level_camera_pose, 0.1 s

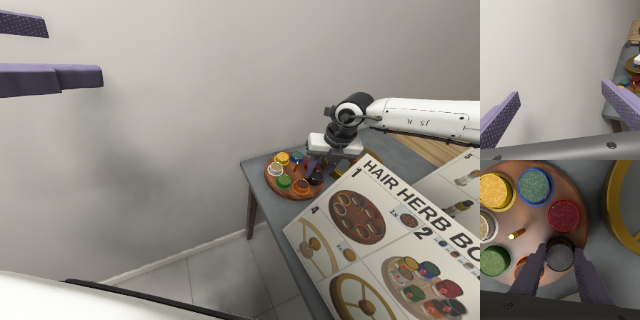R 255 464 357, 1 100 7, 99 0 -15, 42. L -236 70 260, 53 29 79, 76 25 -60, 128. Base. Camera 518, 0 74 67, 100 0 0
R564616339501600507599500485042 L441517315553529579576525440128 B500500500

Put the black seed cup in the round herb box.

R564618339501600507599500485056
